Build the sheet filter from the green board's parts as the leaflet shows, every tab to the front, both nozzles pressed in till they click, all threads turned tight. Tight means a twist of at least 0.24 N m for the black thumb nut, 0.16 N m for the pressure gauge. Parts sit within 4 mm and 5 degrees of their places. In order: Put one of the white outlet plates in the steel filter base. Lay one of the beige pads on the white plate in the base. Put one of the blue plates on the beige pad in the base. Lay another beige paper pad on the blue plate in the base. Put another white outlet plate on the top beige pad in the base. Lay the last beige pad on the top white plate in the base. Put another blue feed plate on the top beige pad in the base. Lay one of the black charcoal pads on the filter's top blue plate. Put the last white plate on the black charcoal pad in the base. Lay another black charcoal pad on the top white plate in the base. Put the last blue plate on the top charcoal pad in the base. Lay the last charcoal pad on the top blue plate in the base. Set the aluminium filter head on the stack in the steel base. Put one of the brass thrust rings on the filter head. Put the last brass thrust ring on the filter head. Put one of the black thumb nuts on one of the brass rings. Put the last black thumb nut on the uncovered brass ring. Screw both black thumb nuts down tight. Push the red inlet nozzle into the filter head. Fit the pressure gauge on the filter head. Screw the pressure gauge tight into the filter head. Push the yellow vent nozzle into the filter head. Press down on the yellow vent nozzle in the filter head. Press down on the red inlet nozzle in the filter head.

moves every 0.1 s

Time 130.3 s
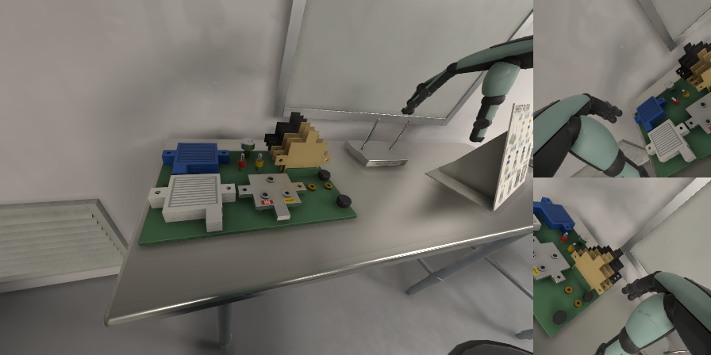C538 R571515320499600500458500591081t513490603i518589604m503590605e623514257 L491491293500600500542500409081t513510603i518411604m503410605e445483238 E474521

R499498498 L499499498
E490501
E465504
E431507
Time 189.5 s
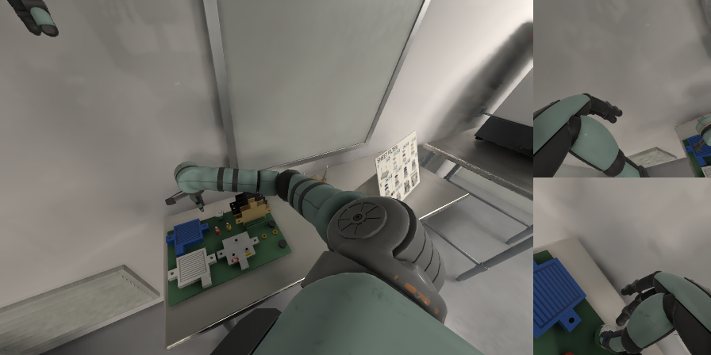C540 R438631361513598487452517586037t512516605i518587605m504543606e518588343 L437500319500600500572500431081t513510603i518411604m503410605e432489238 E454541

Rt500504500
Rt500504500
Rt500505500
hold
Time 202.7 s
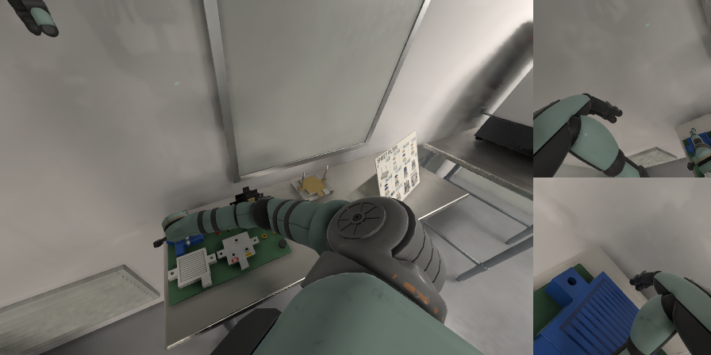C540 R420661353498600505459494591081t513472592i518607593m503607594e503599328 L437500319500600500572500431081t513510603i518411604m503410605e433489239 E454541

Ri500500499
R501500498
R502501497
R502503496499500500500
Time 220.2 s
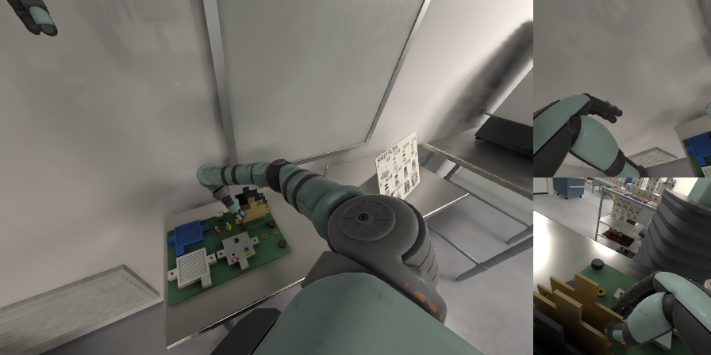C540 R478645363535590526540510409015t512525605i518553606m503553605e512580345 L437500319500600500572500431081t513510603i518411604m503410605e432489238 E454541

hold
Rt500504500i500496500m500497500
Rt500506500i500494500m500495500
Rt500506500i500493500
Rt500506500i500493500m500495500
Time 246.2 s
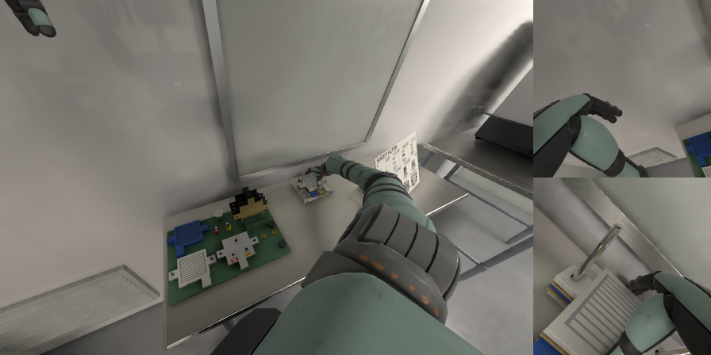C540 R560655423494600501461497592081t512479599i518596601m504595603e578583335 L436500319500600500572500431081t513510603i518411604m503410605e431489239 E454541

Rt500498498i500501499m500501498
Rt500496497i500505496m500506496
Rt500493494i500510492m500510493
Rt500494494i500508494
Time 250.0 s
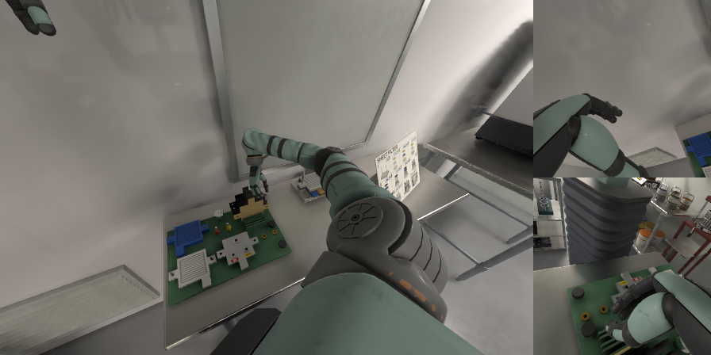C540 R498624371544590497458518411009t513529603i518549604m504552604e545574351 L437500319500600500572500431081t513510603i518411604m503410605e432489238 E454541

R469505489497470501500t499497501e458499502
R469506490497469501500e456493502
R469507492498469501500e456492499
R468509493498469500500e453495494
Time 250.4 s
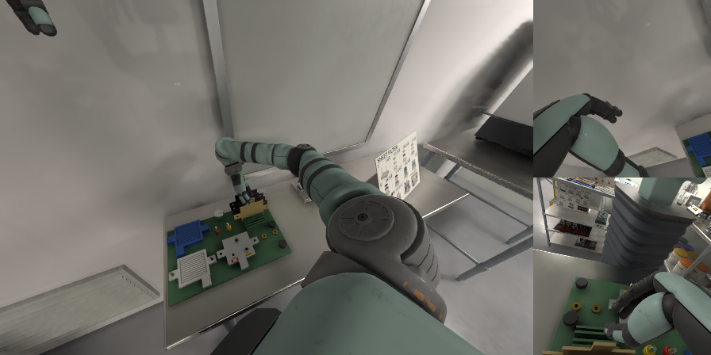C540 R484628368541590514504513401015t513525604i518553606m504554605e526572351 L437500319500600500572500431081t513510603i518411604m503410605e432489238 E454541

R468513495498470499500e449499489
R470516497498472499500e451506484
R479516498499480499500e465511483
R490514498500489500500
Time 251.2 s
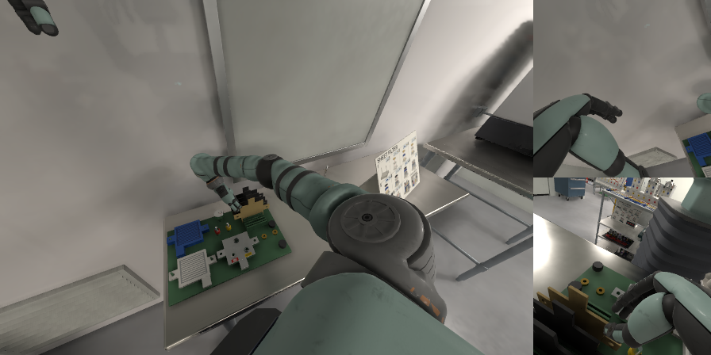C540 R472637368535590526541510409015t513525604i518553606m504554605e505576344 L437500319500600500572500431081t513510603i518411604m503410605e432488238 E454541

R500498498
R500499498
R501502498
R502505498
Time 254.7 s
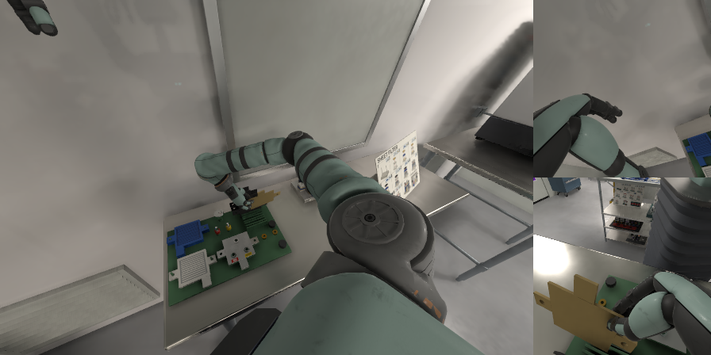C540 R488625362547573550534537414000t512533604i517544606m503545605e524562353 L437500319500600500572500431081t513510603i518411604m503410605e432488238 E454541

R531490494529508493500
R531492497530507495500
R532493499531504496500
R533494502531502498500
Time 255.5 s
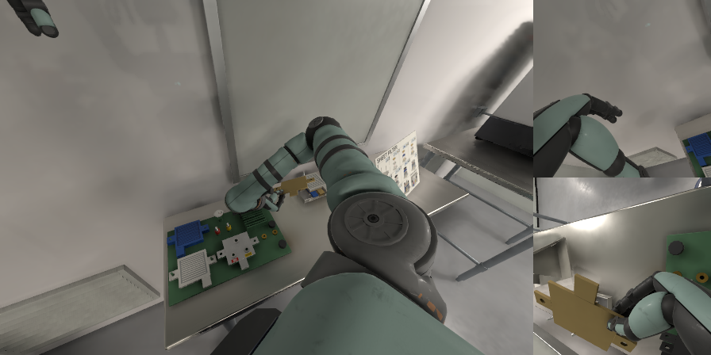C540 R518620367554503584531592476000t512533604i517544606m503545605e538554355 L437500319500600500572500431081t513510603i518411604m503410605e432489238 E454541

R537500518525489505500
R534500518520488506500
R530500517514488506500
R526500518509488505500
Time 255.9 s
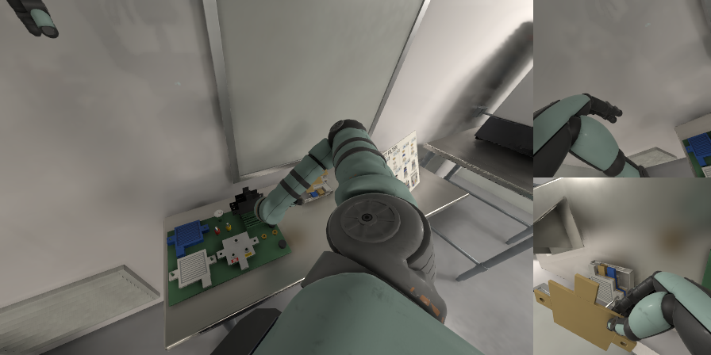C540 R532620376540481590523597510000t512533604i517544606m503545605e554555353 L437500319500600500572500431081t513510603i518411604m503410605e432489238 E454541

R525500519506488504500
R525501521504488505500
R524502523501487506500
R523503525498487506500
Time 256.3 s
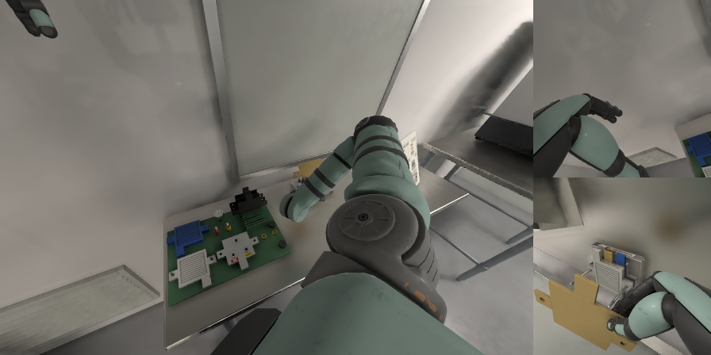C540 R542621386525478594512597519000t512533604i517544606m503545605e567550348 L437500319500600500572500431081t513510603i518411604m503410605e431489238 E454541

R522503526495488506500
R521504527493489506500
R519505527492490506500
R517508528490491506500
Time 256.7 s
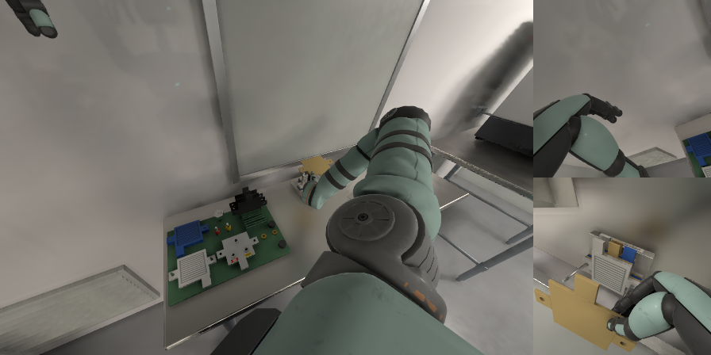C540 R550624398512488599500599512000t512533604i517544606m503545605e576542343 L437500319500600500572500431081t513510603i518411604m503410605e431489238 E454541

R515511528489493506500
R511512520492495504500
R506511511495497502500
R502505504
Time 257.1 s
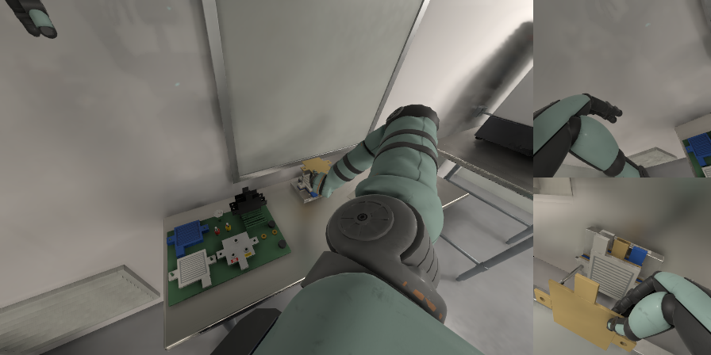C540 R555630407505500600493600500000t512533604i517544606m503545605e577542342 L436500319500600500572500431081t513510603i518411604m503410605e431489238 E454541

hold
R500498499
hold
R500498498
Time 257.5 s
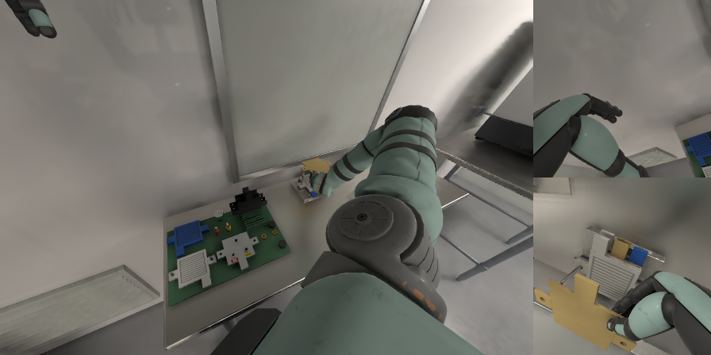C540 R555631408505501600493600499000t512533604i517544606m503545605e577542342 L436500319500600500572500431081t513510603i518411604m503410605e431489238 E454541

R500500497
R500502497501501500500
R499504497502501501500
R499505497502501501500t501513495i500489495m500497499
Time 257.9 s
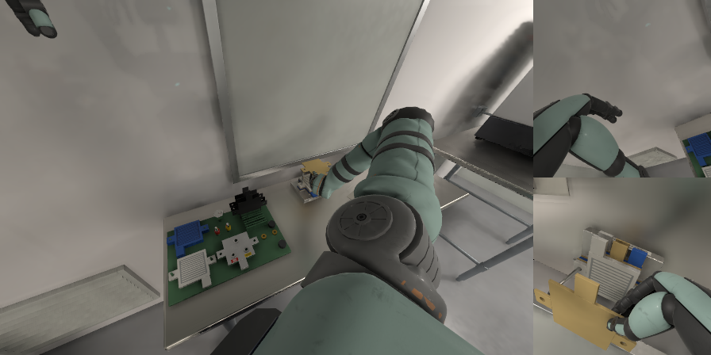C540 R555632407505500600492600501000t512533604i517544606m503545605e577544343 L436500319500600500572500431081t513510603i518411604m503410605e431489238 E454541

R499505497501501500500
R500504498
R500504498t502513495i498491496
R500503498
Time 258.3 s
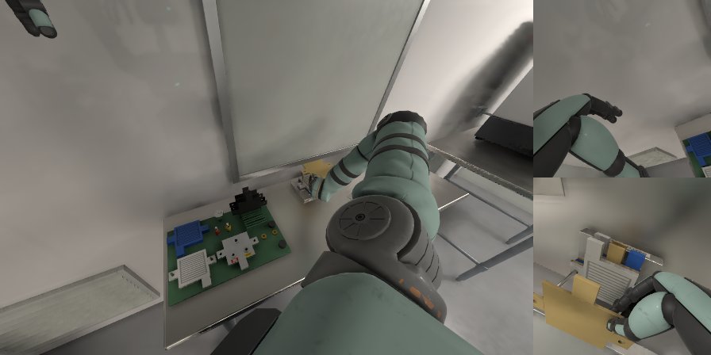C540 R555635407506499600492600502000t512532604i520543605m503545605e575546344 L436500319500600500572500431081t513510603i518411604m503410605e431489238 E454541

R500502498
R500501499
hold
hold
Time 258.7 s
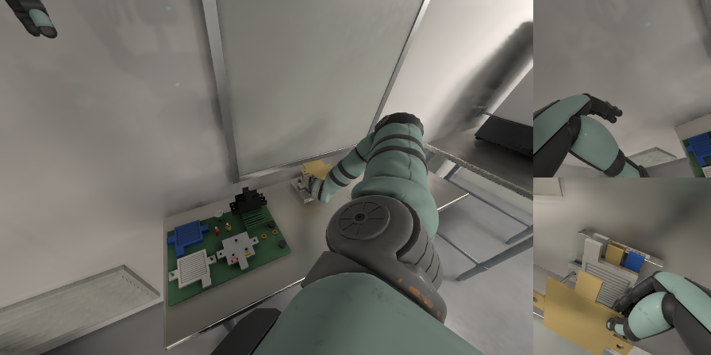C540 R555637407506499600492600502000t513532604i519544605m503545605e575547344 L437500319500600500572500431081t513510603i518411604m503410605e431489238 E454541

R500498498
hold
hold
R500496498497498498500
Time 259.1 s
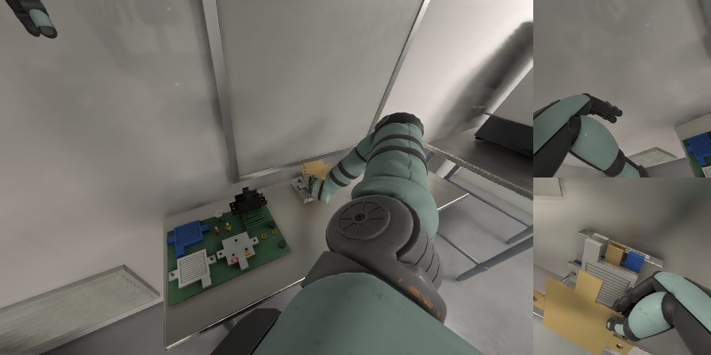C540 R555636407506499600492600501000t513532604i519544605m503545605e575547344 L437500319500600500572500431081t513510603i518411604m503410605e431489238 E454541

R500494498493496497500
R500492499492496496500
R500493499493496496500
R500495500496498498500
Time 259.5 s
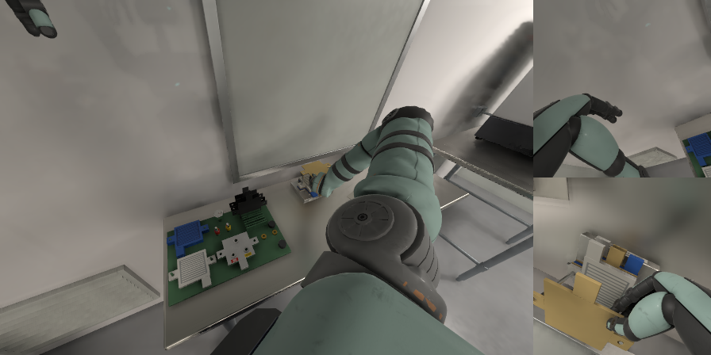C540 R555635407501510600498600491000t513532604i519543605m503546605e577543342 L437500319500600500572500431081t513510603i518411604m503410605e431489238 E454541

hold
R500500499
R500501499
R501500497i497489495
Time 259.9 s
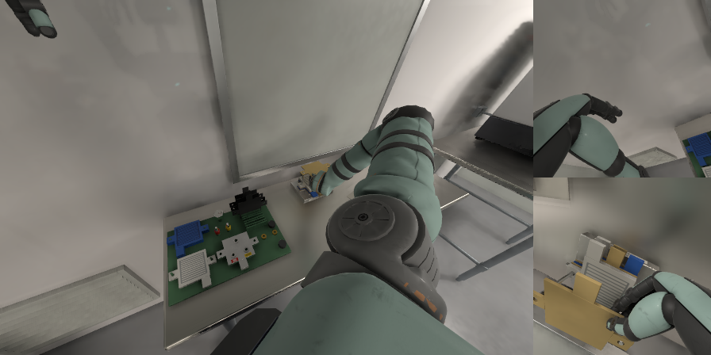C540 R555635407500511599498599489000t513532604i519543605m503546605e576543342 L436500319500600500572500431081t513510603i518411604m503410605e431489238 E454541

R501499496
R501499496
R500500498
hold
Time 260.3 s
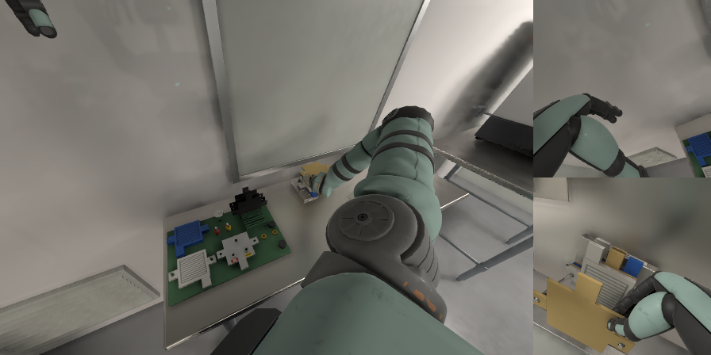C540 R555636407500511599498599489000t512533604i516544605m503545605e576543342 L437500319500600500572500431081t513510603i518411604m503410605e431489238 E454541

R499498499
R499499499
R500501499
hold
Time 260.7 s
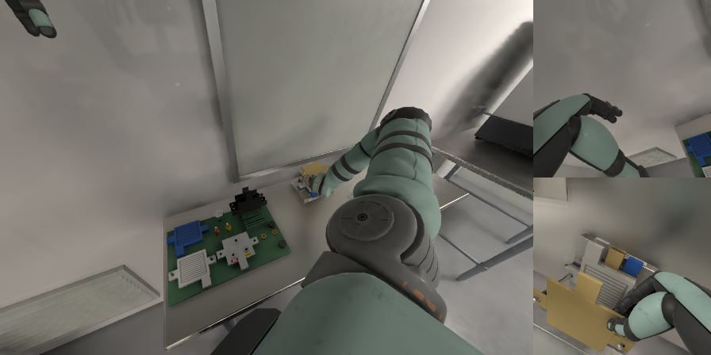C540 R555637407500511599498599489000t512533604i516544605m503545605e576544343 L436500319500600500572500431081t513510603i518411604m503410605e431489238 E454541

hold
hold
R500500498
R500502498501500501500
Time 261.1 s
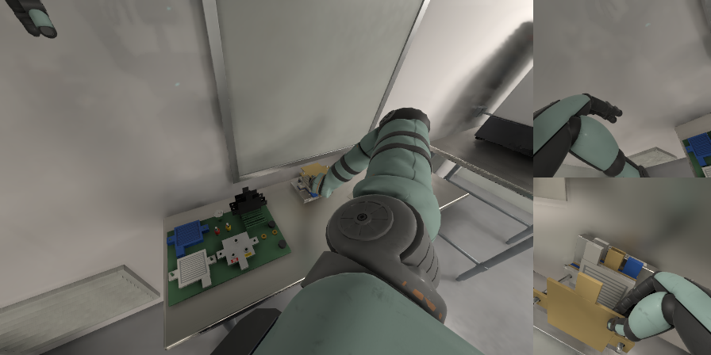C540 R555638407500510599498599490000t512533604i516544605m503545605e576544343 L436500319500600500572500431081t513510603i518411604m503410605e431489238 E454541

R500504499503500502500
R500506499503500503500
R500507498503500504500
R500506498503500503500
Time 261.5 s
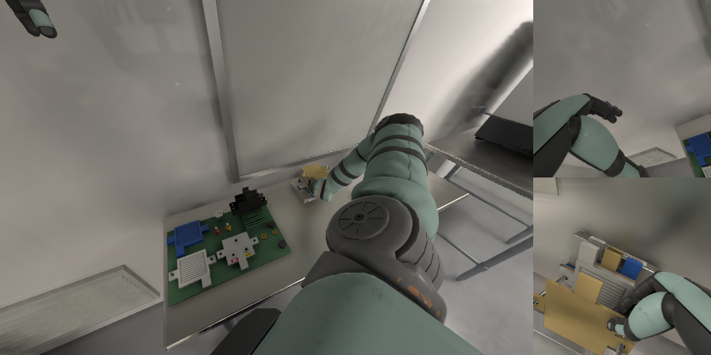C540 R555641407500506600493600494000t512533604i516544605m503545605e575547344 L436500319500600500572500431081t513510603i518411604m503410605e431489238 E454541

R500505498502500502500
R500502498
R500500498501500501500
Rt501512496
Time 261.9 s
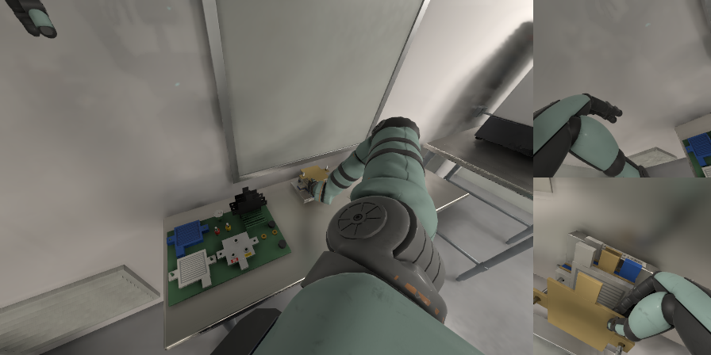C540 R555642407500504600491600496000t512533604i516544605m503545605e574550344 L436500319500600500572500431081t513510603i518411604m503410605e431489238 E454541

R500498498
hold
hold
R500497498498500499500
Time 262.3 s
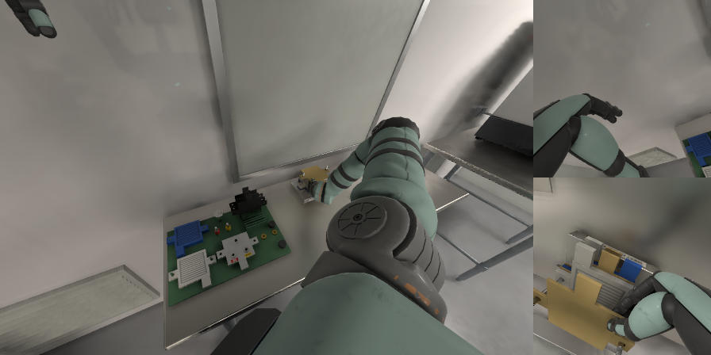C540 R555642407500505600491600495000t512532604i516544605m503545605e574550344 L436500319500600500572500431081t513510603i518411604m503410605e431489238 E454541

R500496498495500498500
R500500499493500497500
R500506499492500497500
R500509499492500497500
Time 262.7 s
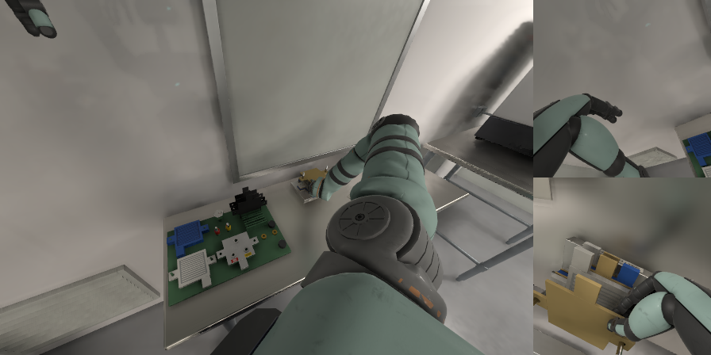C540 R555645407500516599496599485000t512532604i516543605m503545605e574548345 L436500319500600500572500431081t513510603i518411604m503410605e431489238 E454541

R500510499493500497500
R500508499494500497500
R500504499496500498500t501509497i500492497
Rt500503499i500497499m500499500
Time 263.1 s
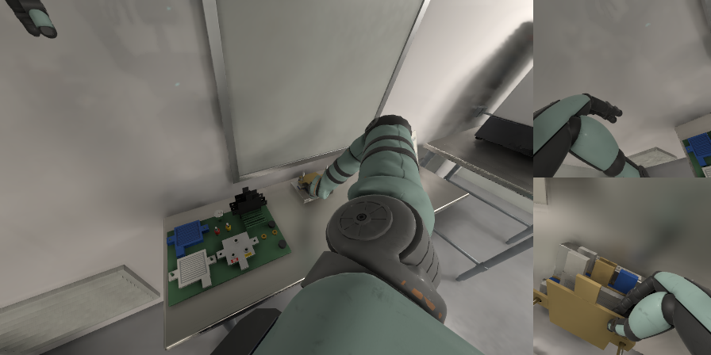C540 R555649407501523597499597477000t512532604i516544605m503545605e571549346 L437500319500600500572500431081t513510603i518411604m503410605e431489238 E454541

Rt500499500i500501500m500501500
Rt500499500i500501500m500502500
Rt500498500i500502500m500502500
Rt500498500i500502500m500503500
Rt500495500i500507500m500505500
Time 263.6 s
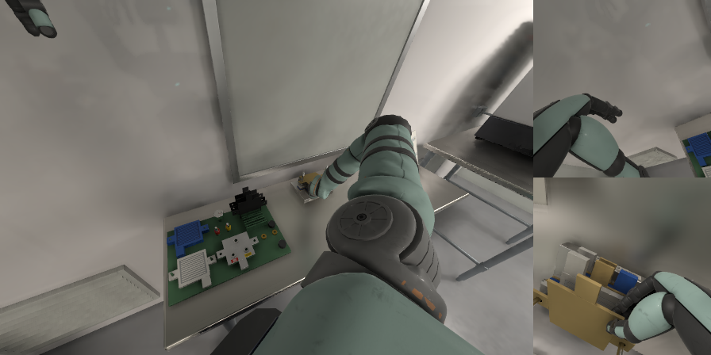C540 R555648407501523597499597477005t511529605i516546605m503548605e571549346 L437500319500600500572500431081t513510603i518411604m503410605e431489238 E454541

Rt501497500
Ri501504500
Ri501502500m500503500
hold
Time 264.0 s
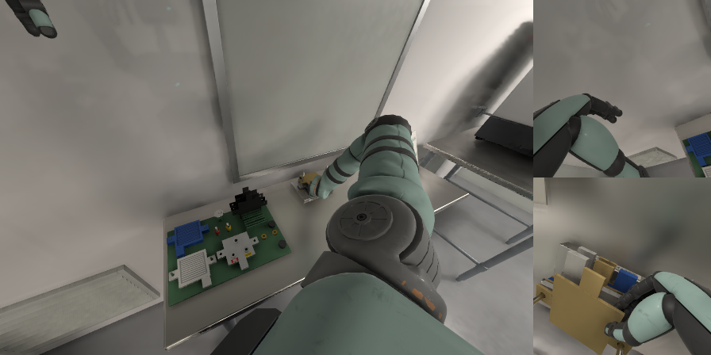C540 R555648407501523597499597477012t512527605i517552605m503551605e571549346 L437500319500600500572500431081t513510603i518411604m503410605e431489238 E454541

hold
Rm501502501
hold
Rm501502501
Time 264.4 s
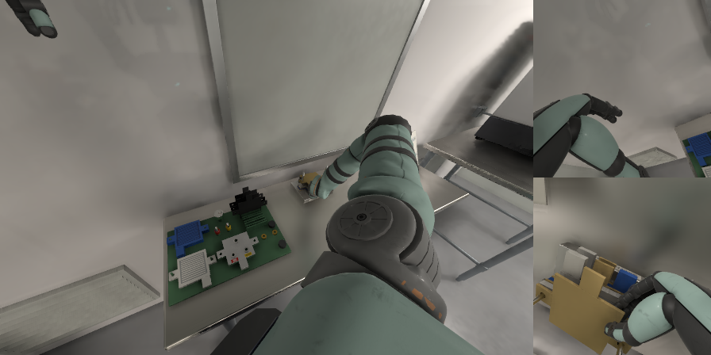C540 R555648407501523597499597477013t512527605i517552605m504552605e571549346 L437500319500600500572500431081t513510603i518411604m503410605e431489238 E454541

Rm500502501
hold
R500498496
R500497491
R499492482m500500499
R498485472500501501500m500499499
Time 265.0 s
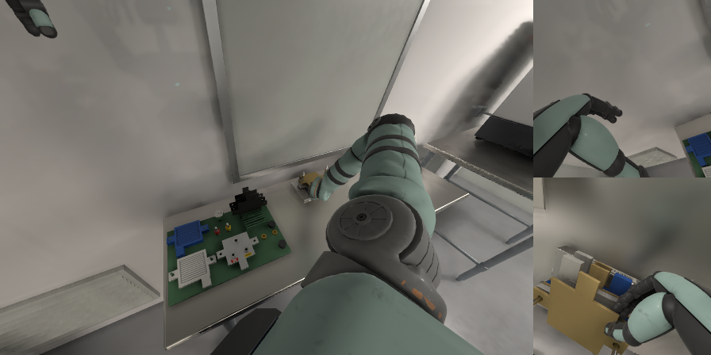C540 R555647403501523597499597477014t512527605i517552605m504554606e573548345 L437500319500600500572500431081t513510603i518411604m503410605e431489238 E454541

R490481465501504505500t501495500i500505500m500504500
R479479463503508511500t501489500i500511500m500510500
R469480464504512515500t500484500i500515500m500515500e502492498
R462484465504514518500t500482500i500517500m500516500
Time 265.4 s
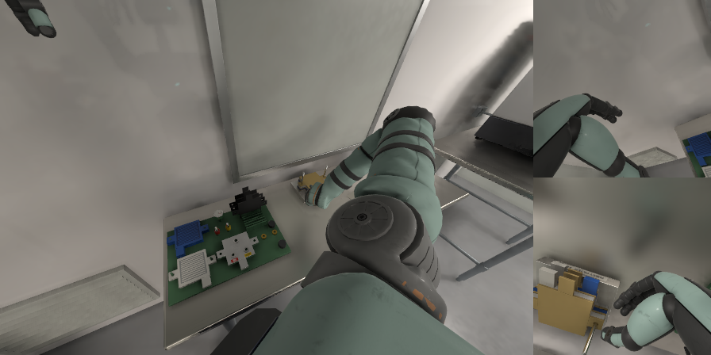C540 R547639388509521597483597481032t513518605i517562606m504562605e576542343 L436500319500600500572500431081t513510603i518411604m503410605e431489239 E454541

R458489467503515521500t500481500i500518500m500518500
R457491469502516522500t500481500i500518500m500518500
R456493470501517523500t500482498i500518498m500519499
R454494471501517524500t500482494i500517494m500519495
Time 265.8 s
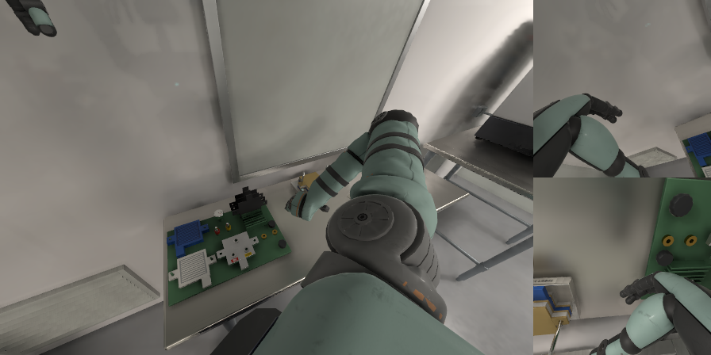C540 R529636374526524594449586492077t513495605i517585605m504584606e571547346 L437500319500600500572500431081t513510603i518411604m503410605e432489239 E454541

R453495474500517524500t500483492i500514493m500515494e472519514
R453496476498517524500t501483490i500514491m500513492
R452497477498517524500t499489493i501513492m500511493
R451498479497518524500t500494496i501510493m500507495
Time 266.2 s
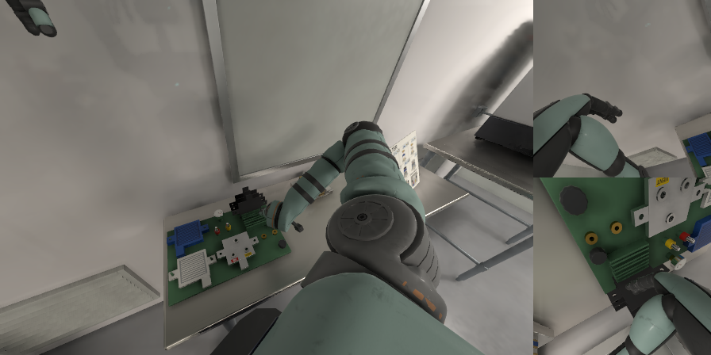C540 R508635364539538584422562508081t513475595i517600599m504602598e559557351 L437500319500600500572500431081t513510603i518411604m503410605e432489239 E454541

R451499482495518524500i501508494
R452499484495518524500t500499499i500506495
R452499485494518524500i500504496e469520502
R452500486493518524500i500503496e469519500
